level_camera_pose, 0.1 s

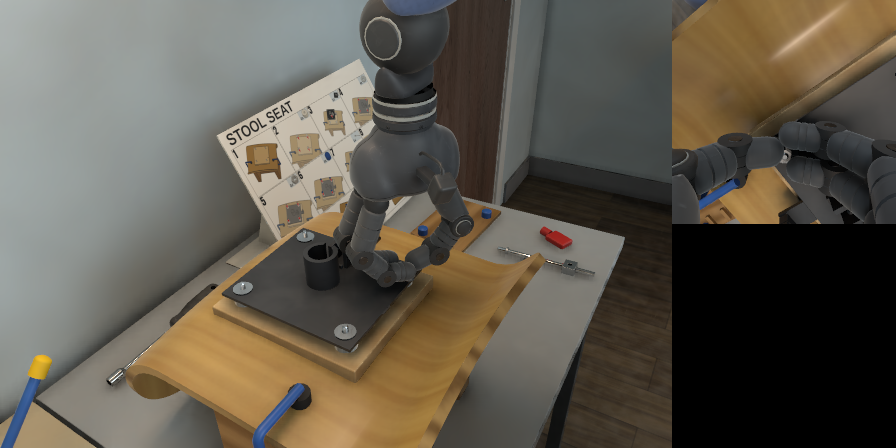R 52 395 512, 1 100 0, -96 1 -30, 0, tips 0 -12 159, 15 5 158, -15 13 161. Base. Camera 625, -4 54 84, 100 7 0
R513599378501600500404501470000t500500500i500500500m500500500 B500500500

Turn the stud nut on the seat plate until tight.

R512599378501600500401501512000t500504497i500501500m500491495
